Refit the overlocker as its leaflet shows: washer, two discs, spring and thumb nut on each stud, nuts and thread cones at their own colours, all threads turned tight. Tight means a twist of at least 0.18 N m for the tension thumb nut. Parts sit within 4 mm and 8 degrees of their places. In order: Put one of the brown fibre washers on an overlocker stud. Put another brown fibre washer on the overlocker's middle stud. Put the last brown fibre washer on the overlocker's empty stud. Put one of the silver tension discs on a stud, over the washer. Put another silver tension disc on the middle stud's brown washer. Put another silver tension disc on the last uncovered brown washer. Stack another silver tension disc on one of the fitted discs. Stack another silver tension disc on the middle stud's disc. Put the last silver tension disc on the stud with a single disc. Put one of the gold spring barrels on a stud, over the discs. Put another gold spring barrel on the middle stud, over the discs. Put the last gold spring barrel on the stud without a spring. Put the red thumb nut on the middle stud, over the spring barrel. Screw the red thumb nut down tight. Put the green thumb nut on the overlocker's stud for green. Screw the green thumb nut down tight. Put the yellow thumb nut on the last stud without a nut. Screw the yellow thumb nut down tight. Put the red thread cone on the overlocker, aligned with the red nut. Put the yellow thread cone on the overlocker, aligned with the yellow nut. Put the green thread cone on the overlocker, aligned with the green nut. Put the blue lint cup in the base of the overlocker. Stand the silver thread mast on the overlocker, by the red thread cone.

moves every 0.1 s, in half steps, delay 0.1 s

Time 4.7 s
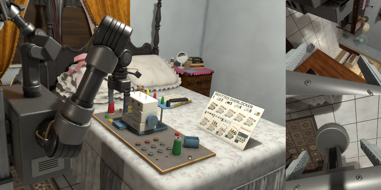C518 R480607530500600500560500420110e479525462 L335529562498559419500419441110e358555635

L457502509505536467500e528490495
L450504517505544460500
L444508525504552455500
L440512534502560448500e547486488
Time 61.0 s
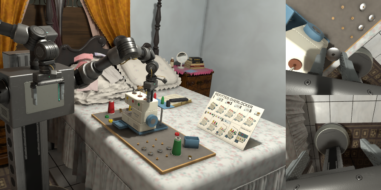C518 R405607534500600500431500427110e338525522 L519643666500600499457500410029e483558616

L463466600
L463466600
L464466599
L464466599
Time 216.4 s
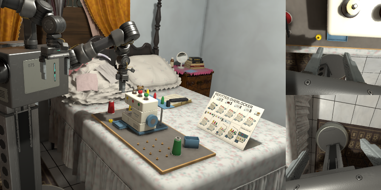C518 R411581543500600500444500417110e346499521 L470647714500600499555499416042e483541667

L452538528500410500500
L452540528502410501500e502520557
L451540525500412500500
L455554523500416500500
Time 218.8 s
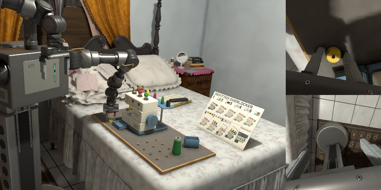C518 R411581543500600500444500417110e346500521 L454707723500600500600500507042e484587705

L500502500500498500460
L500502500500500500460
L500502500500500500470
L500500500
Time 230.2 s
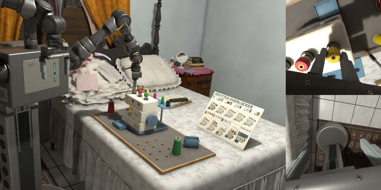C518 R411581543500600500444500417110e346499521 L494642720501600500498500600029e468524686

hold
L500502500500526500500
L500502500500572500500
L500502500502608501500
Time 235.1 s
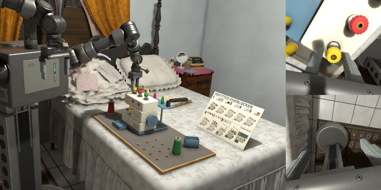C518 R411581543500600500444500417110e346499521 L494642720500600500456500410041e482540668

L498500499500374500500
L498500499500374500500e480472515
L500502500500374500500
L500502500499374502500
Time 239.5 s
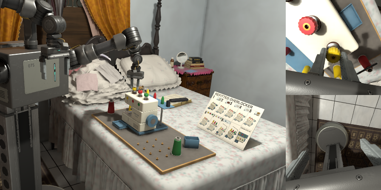C518 R411581543500600500444500417110e346499521 L494642720500600500407500537029e486548664

L499502502500578500500
hold
L500502500500506500500
hold
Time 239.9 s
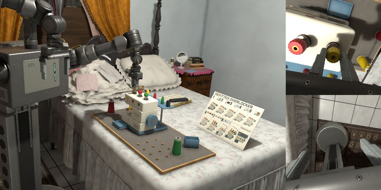C518 R411581543500600500444500417110e346499521 L494642720500600500441500581029e488551663

hold
L500502500500500500512
hold
hold
hold
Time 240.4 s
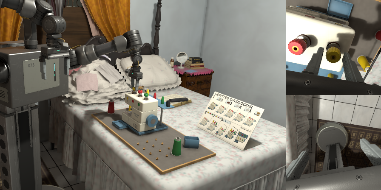C518 R411581543500600500444500417110e346499521 L494642720500600500442500581041e488551663

L500502500500474500500
L500502500500428500500
L500502500500392500500
L500502500500376500500e486468510
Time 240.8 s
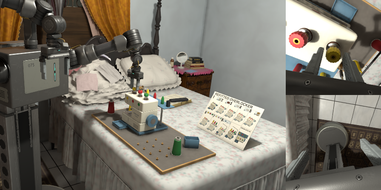C518 R411581543500600500444500417110e346499521 L494642720500600500413500550041e487549663

L497502501500374500500
L498500499500374500500
L500502500500376500500
L500502500500374500500e484470513
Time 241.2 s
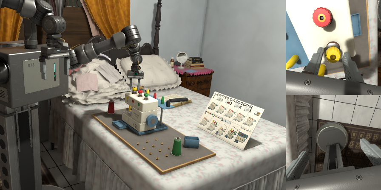C518 R411581543500600500444500417110e346499521 L494642720500600500403500476041e485545665

L500502500500374500500
L498500499500374500500
L500502500500376500500
L500502500500374500500e483472515
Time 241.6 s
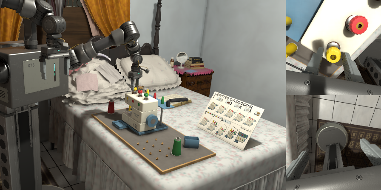C518 R411581543500600500444500417110e346499521 L494642720500600500456500410041e482540668

L500502500500374500500
L500502500500374500500
L500502500502374501500e481474516
L500502500499374502500
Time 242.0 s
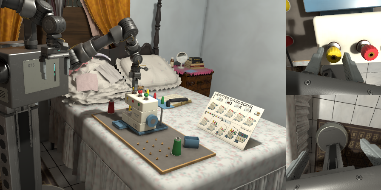C518 R411581543500600500444500417110e346499521 L494642720500600500540500408041e480536671

L500500500500374500500
L500500500500374500500
L498502499502374501500
L498502499499374502500e478478521
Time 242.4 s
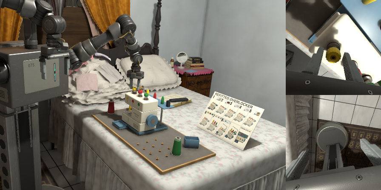C518 R411581543500600500444500417110e346499521 L494642720500600500599500483041e476531676

L500502500500376500500
L500502500500376500500
L500502500500374500500e480478522
L500502500500374500500
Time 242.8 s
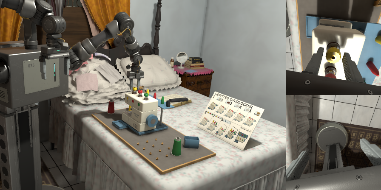C518 R411581543500600500444500417110e346499521 L494642720500600500583500556041e473528679

L500502500500374500500
L500502500499374502500e477484523
L500500500499400502481
L500500500500448500500
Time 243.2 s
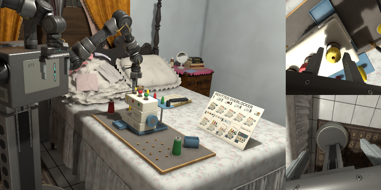C518 R411581543500600500444500417110e346499521 L494642720500600500505500600041e468525685

hold
hold
hold
hold
L500502500500526500492
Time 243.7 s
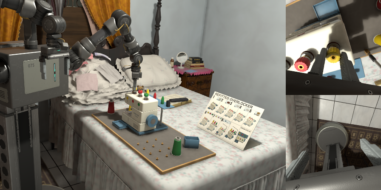C518 R411581543500600500444500417110e346499521 L494642720501600500498500600029e468524685

L500502500500572500500
L500502500500608500500
L500502500500624500500e516508477
L500502500500626500500
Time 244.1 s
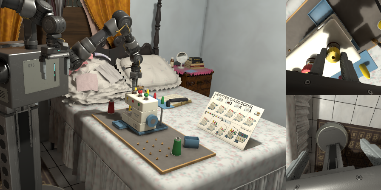C518 R411581543500600500444500417110e346499521 L494642720500600500549500587029e471526682

L500504500501626498500
L500504500501626498500
L500504500501626498500e513512477
L500504500501626498500
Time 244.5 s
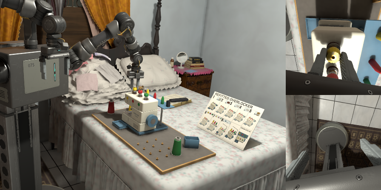C518 R411581543500600500444500417110e346499521 L494642720500600499595500530029e474529678

L500504500501626498500
L498504499501626498500
L498504499501626498500e514514480
L498504499500626500500
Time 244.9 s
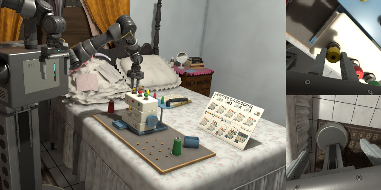C518 R411581543500600500444500417110e346499521 L494642720500600500577500437029e478534673

L498504499500626500500
L498504499500626500500
L498504499500626500500
L497504501500626500500e511518488
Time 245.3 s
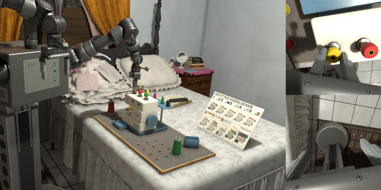C518 R411581543500600500444500417110e346499521 L494642720500600500512500401029e480537670

L497504501500626500500
L499504502500626500500
L499504502500626500500
L499504502500624500500e510518490
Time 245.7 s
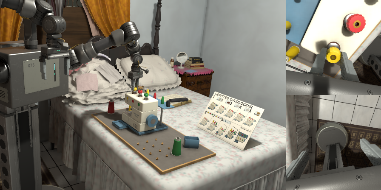C518 R411581543500600500444500417110e346499521 L494642720500600500431500427029e483541667

L499504502500624500500
L499504502500626500500
L499504502500626500500
L499504502500624500500e508518491
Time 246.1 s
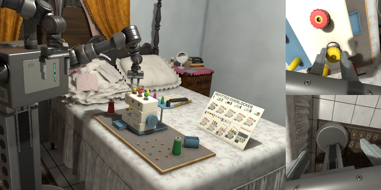C518 R411581543500600500444500417110e346499521 L494642720500600500400500506029e486546665

L499504502500626500500
L499504502500600500500
L500504500500554500500
hold
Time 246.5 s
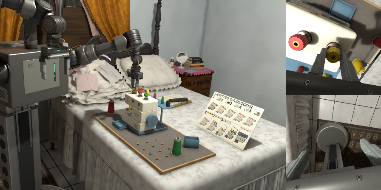C518 R411581543500600500444500417110e346499521 L494642720500600500439500579029e488551663

hold
hold
L499504502500500500512
hold
hold
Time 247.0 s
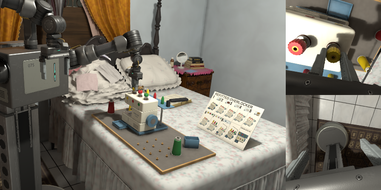C518 R411581543500600500444500417110e346499521 L494642720500600500442500581030e488551663

hold
L500502500500492500500
L500502500500450500500
L500500500500404500500
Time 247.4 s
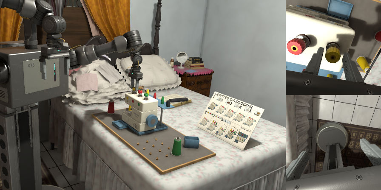C518 R411581543500600500444500417110e346499521 L494643720500600500438500578041e488551663

L500500500500380500500e487468508
L500502500500374500500
L498502499500374500500
L498502499500372500500e485472507
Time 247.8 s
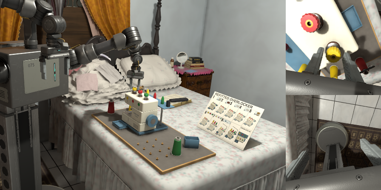C518 R411581543500600500444500417110e346499521 L494643720500600500400500508041e486547665

L501502498500372500500
L500502500500372500500
L500502500502374501500e484470513
L500502500502372501500
